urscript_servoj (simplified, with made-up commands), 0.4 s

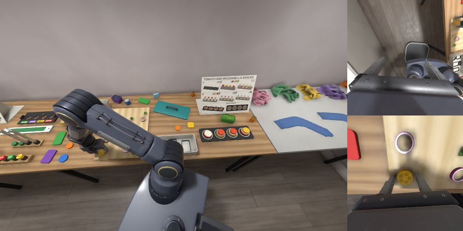R joints -15 58 -22 87 -3 38 67, 528 -174 794, 0 0 -100, -88 -48 0, 59. L joints 68 -14 65 81 -8 103 -5, 335 271 1249, 0 0 -100, 0 -100 0, 110. Torso joints 517. Base. Head -70 52. Camera -2 -70 1523, 21 -58 -79, -94 -34 0
right: servoj([-0.2681, 1.0052, -0.3772, 1.5232, -0.0589, 0.6696, 1.1704])
right: rq_move(119)
left: servoj([1.1869, -0.2371, 1.1424, 1.4200, -0.1377, 1.8003, -0.0863])
left: rq_move(0)
set_torso([0.517])
set_base([0.000, 0.000, 0.0000])
set_head([-1.2243, 0.9068])

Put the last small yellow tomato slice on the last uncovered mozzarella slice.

right: servoj([-0.2643, 1.0132, -0.3761, 1.5228, -0.0579, 0.6598, 1.1694])
right: rq_move(131)
set_base([0.000, 0.000, 0.0001])
set_head([-1.2223, 0.9057])
